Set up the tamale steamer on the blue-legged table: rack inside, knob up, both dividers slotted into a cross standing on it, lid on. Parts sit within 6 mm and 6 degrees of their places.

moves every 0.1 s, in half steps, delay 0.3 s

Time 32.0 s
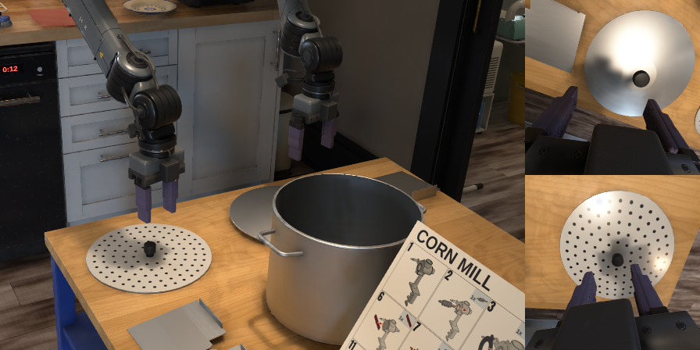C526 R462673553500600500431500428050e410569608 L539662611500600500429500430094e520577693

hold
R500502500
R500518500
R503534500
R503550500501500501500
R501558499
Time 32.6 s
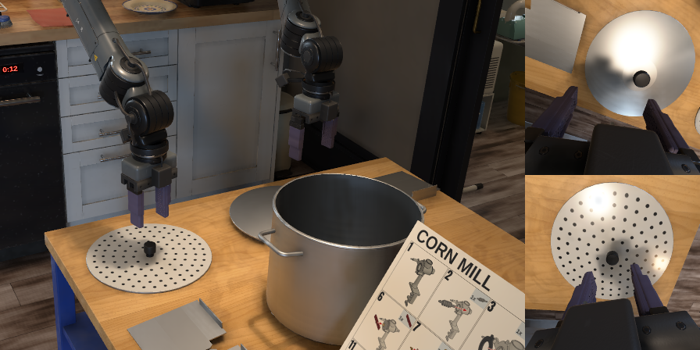C526 R460675553500600500431500428050e410568609 L539662611500600500429500430094e520577693

R501554499
R500544500
R499534501
R500526500
R500514500
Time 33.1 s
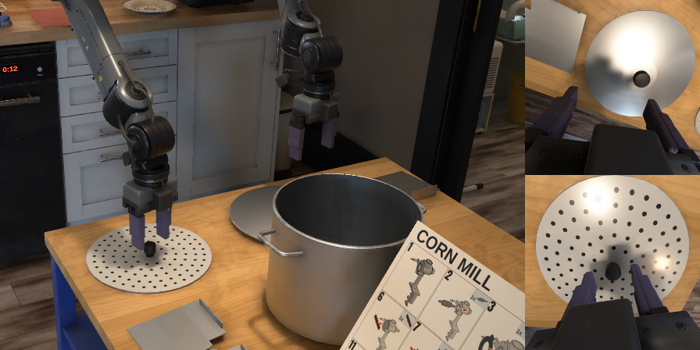C526 R460689553500600501431500428050e415573602 L539662611500600500429500430094e520577693

hold
hold
hold
hold
R500500500500500500460
R500500500500500500460
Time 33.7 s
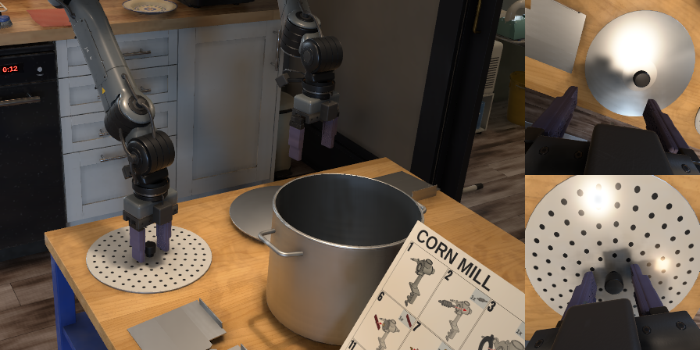C526 R460695553500600500431500428050e418575600 L539662611500600500429500430094e520577693

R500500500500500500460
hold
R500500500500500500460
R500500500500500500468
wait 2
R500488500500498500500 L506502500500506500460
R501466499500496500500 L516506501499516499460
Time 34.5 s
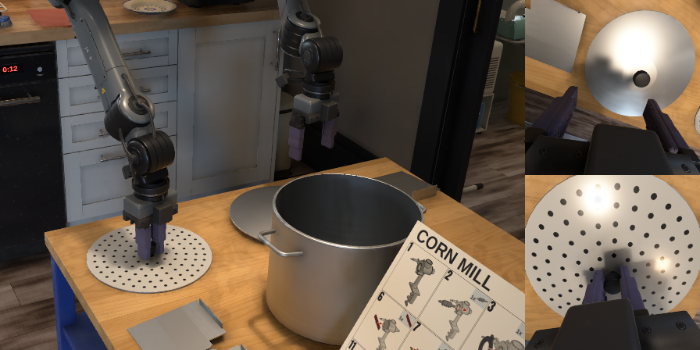C526 R460695553500600500431500428023e417575600 L539662611500600500429500430094e520577693

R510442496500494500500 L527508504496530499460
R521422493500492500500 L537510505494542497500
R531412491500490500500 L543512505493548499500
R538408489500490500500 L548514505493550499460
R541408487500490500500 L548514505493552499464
